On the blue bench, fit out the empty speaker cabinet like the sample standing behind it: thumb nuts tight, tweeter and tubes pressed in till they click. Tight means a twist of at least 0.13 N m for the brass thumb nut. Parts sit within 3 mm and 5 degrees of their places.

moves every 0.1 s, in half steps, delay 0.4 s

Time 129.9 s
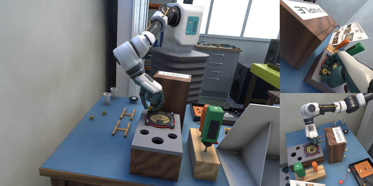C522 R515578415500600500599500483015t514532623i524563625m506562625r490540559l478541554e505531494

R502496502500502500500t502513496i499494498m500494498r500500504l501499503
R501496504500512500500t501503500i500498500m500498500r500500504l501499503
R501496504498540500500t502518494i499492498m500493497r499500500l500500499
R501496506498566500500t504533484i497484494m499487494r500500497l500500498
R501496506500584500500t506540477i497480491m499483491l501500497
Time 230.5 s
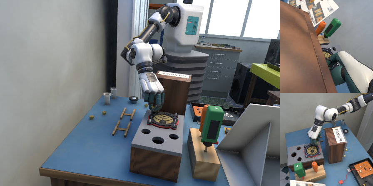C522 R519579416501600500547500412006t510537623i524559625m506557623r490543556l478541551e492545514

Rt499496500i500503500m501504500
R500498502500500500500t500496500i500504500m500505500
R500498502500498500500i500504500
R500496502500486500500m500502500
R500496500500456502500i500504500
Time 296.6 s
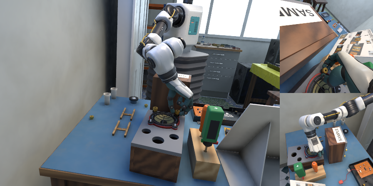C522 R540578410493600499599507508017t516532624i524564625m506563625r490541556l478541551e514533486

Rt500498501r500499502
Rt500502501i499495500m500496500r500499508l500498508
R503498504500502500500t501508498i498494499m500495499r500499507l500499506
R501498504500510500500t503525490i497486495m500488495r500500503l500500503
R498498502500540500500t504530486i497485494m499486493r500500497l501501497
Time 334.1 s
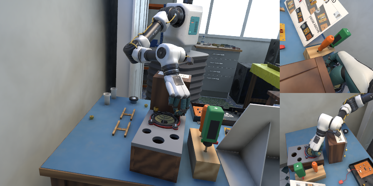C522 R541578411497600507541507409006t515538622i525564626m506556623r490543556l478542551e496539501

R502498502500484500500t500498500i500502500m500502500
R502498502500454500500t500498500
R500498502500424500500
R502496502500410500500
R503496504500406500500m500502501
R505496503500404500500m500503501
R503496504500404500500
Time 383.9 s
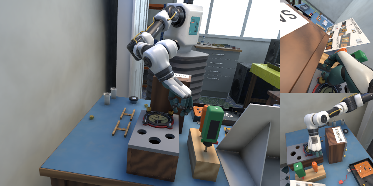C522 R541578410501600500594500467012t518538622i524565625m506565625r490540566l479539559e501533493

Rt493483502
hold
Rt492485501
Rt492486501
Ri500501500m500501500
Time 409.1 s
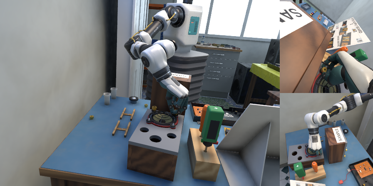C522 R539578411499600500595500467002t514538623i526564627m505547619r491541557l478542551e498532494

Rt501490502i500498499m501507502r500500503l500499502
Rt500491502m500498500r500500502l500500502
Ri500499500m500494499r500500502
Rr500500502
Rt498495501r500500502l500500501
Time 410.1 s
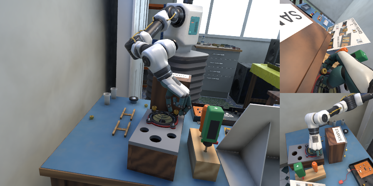C522 R540578411500600500595500468025t517526625i524566626m506566625r490540565l478540558e498532494

R502498502500452500500t498491502i500501501m500504502r500500502l500500502
R503496506t498488503i500502500m501507503r500500502l500500502
Rt497488503
Rt497488503i500501500m500502501r500500501l500500501
Rt497488502r500500501
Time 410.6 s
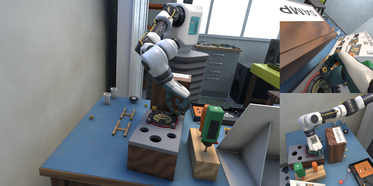C522 R539578410500600500600500507009t517538622i524564625m506559623r490540563l479539557e512532486

Rt499499501i500495500m500494499
R496502503t500502501m500494500
Ri500495500m500494500
R499502504500502500500t500502501i500499500m500496500
Rt500504498i499495498m500497498
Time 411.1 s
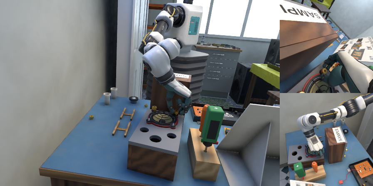C522 R540578411500600500599500512019t515532624i524566626m506566626r490540566l479539559e516530484

R501502504500504500500t502521491i498486495m499489494r500501498l500500498
R499502504500514500500t505534482i496479492m499482490r500500497
R499498504500536500500t505535481i496479492l501500497
R499498504498556502500t506535480i496479491m499483491r500500497
R499498504500566502500t506534481i497479491r500500497l501501498
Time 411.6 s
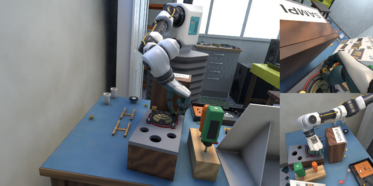C522 R539578411500600500599500512010t515536624i524562625m506560625r490540566l479539560e515530484

R499498506500556500500t506532483i497481492m496484492l500500498
R501498506500534498500t507528486i496484494m495485493r500500497l500500498
R501498506t508524488i495486494m496486493l500500498
Rt509521491i496487495m500494497r500500497l500501498
Rt509519492i496486495m501495498l500501498
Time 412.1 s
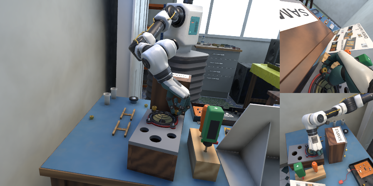C522 R539578411499600500597501477007t513538623i526560625m510560625r490540561l479540556e504533491

R503496504500504500500r499501498l500501498
R503498504500526500500t509519492l500501498
R503498506500548500500t509518492
R503498506500544500500i497486495m499495498r500501499
R503498506500524500500t510518493r500502499
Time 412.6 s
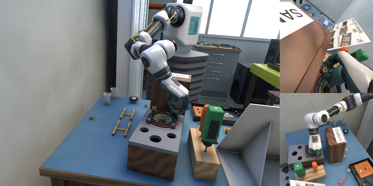C522 R539578411500600500595500468005t512539622i524561625m506556624r491540558l479541553e498532494

Rm499493497
Rt512520492
hold
R503498504500512500500t513520492
R503498504500534500500
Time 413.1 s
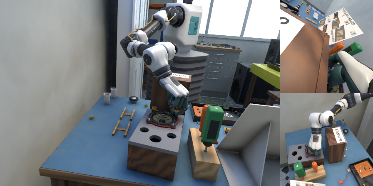C522 R539578411500600500584500446005t511539622i524561625m505557624r490542556l478542551e492531498

R503498504500542500500t514519492m501494497
R503496504500530500500
hold
Rt516518492
hold
Rt513514495i497489496m499495498
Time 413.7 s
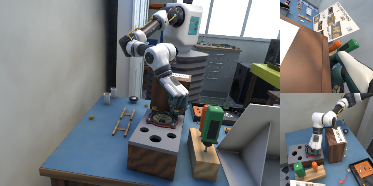C522 R539578412500600500575501433005t510539622i525561625m505557624r490543556l478542551e490530500

Rt505505499i499495499m500499500
Rt498499500i501500500m500504502
Rt499497500i501502500m501507502
R505498505t499495500i500504499m500508501
Rt503491501i499505499m501511501r500498503l500499503
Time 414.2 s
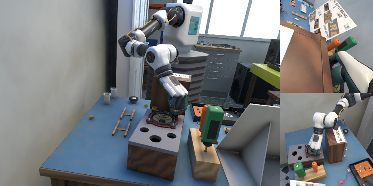C522 R539578411500600500571501429003t511539622i524562626m506553622r490543556l478542551e489530501

Rt505489502m500512502r500498506
Rt505491502i499500500r500499504l501498506
Rt503497501m500502501r500500503
Rm500499500r500500502l500500503
Rm500498500l500500502
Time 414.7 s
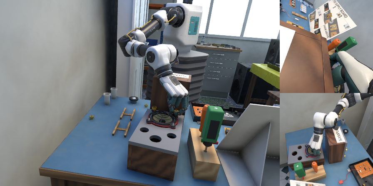C522 R539579412500600501571501429014t510535622i525566625m506561624r490542557l478541551e489530501

Rr500500502l500500502
Rr500500502
Rr500500502
Rr500500502
hold
R502496502
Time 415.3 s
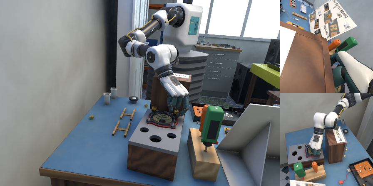C522 R539579412500600501571501429023t515528624i524566625m506566625r490541564l478539559e489531501

hold
hold
Rr500499501
hold
hold
Rt500499500i500501500m500501500
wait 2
Rm500501500
R502488502
R502470502
R495452495502504498500
R481444485506510491500
R469448476511518486500
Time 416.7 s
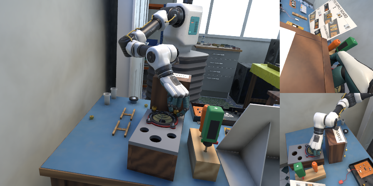C522 R539578411500600501571501429025t515527624i524567625m506567625r490540566l479540559e490531501

R464458472515520483500
R471470477511516486500
R486484489507508493500
hold
hold
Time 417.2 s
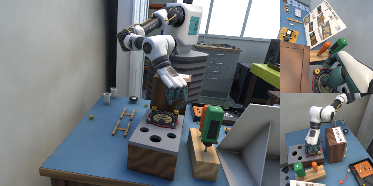C522 R536568408506600505565500424025t515527624i524567625m506567625r490540566l479540559e487524499

hold
hold
hold
R500488502e502492500
R500470502e504478499
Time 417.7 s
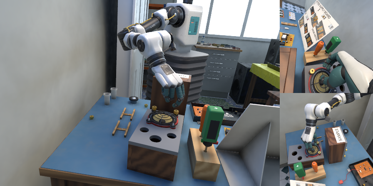C522 R533566406512599509561500421025t515527624i524567625m506567625r490540566l479540559e488522497

R500450502e504462499
R501444504e504456499
R501448504e506458499
R501460504e508464500
R502476502
hold
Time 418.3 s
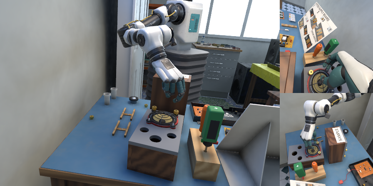C522 R533560406511599509561500421025t515527624i524567625m506567625r490540566l479540559e488518497

hold
hold
hold
hold
B502502498
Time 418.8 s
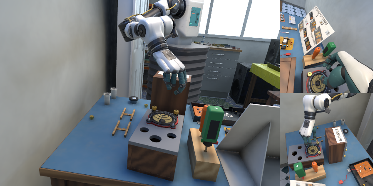C522 R533554406511599509561500421025t515527624i524567625m506567625r490540566l479540559e489511497

B510510488
B521521473
B532530459
B537534454
B536534456
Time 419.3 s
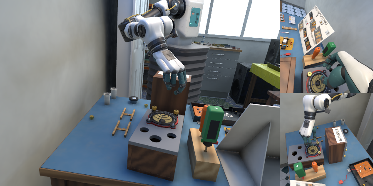C522 R533554406512599509561500421025t515527624i524567625m506567625r490540566l479540559e489511497

B526526466
B514514481
hold
hold
hold
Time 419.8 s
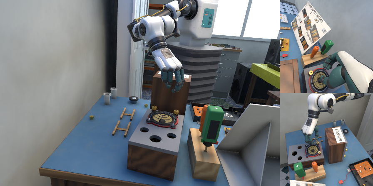C522 R532553409512599507549501413025t515527624i524567625m506567625r490540566l479540559e499512504

hold
hold
hold
hold
hold
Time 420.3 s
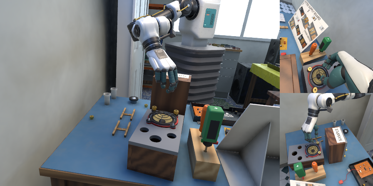C522 R528554410513599507547500412025t515527624i524567625m506567625r490540566l479540559e501511507

hold
hold
R478510502498506500500
R454526503496512503500
R423544503497520505500
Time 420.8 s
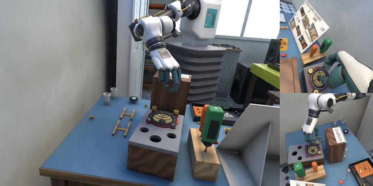C522 R530554409513599507547500412025t515527624i524567625m506567625r490540566l479540559e501511506

R411552503495524505500
R401558505495528505500
R403560507495530505500
R406560510495532505500
R407562514495536505500
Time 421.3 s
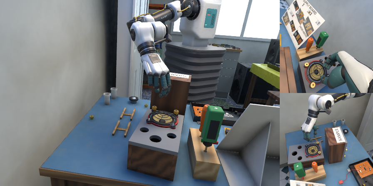C522 R520560409512599505539500408025t515527624i524567625m506567625r490540566l479540559e499509509

R412560517497538505500
R414560521499540506500
R425558523499540506500
R434554527499540506500
R443548531499540504500
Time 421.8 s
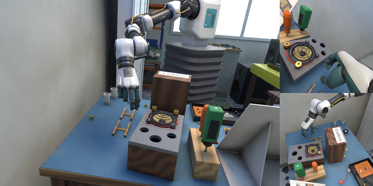C522 R496575410509600498514497401025t515527624i524567625m506567625r490540566l479540559e495509513

R450544534501540504500
R456540537501540504500
R459538539500540502500
R459530541500540502500
R457526543502540502500
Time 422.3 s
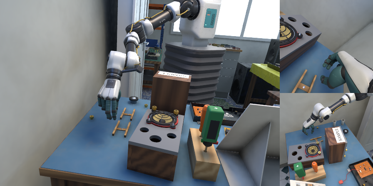C522 R478589416504600495481496402025t515527624i524567625m506567625r490540566l479540559e497517517

R456518547502542502500
R457514551502542502500
R456504557502540502500
R455494562504540501500
R454488566504540501500
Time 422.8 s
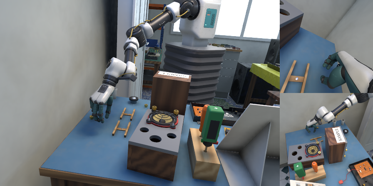C522 R467598425501600496450497413025t515527624i524567625m506567625r490540566l479540559e498522522

R456486566504540499500
R464498556502534500500
R472510544502526500500
R489512525
hold
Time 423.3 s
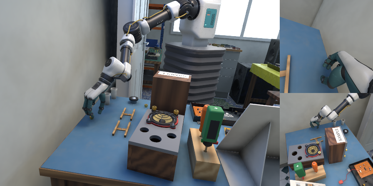C522 R456599439499600499425499434025t515527624i524567625m506567625r490540566l479540559e492517528

R502496502
hold
hold
R504508501
R504522501
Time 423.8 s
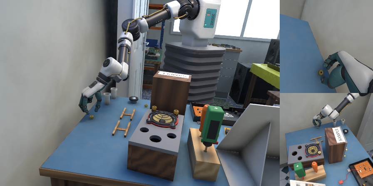C522 R451601445500600500416500446025t515527624i524567625m506567625r490540566l479540559e490514530

R504532501
R504530501
R504518501
hold
hold
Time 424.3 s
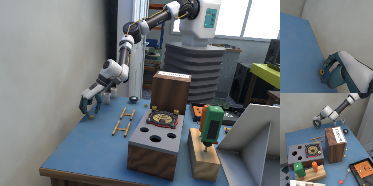C522 R451604446500600500416500446025t515527624i524567625m506567625r490540566l479540559e492517530

hold
hold
hold
R504494501
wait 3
Rt500504500i500496500m500495500
hold
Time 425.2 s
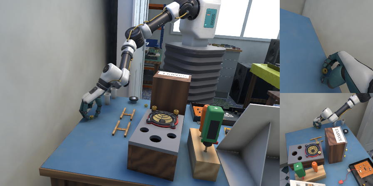C522 R451608445500600500416500446025t515527624i524567625m506567625r490540566l479540559e496523529

Rt500504500i500496500
Rt500504500i500496500m500495500
Ri500496500m500495500
Rt500503500i500496500
Rt500499500i500495500
Rt500501500i499500500m500499500
Rt501509498i499497499m500496499r500501498
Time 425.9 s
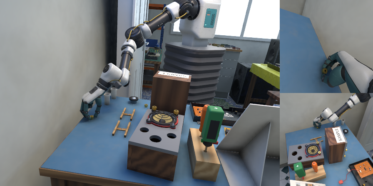C522 R451608445500600500416500446016t515531624i524563625m506562625r490540566l479540559e496523529

Rt502518495i498495498m500493497r500500497l500500498
Rt502519493i499492497m499492496l501500497
Rt502519494i498490497m499491496r500500497
Ri498489496m499491496r500500497l501501498
Rt501517494r500500497l500500498
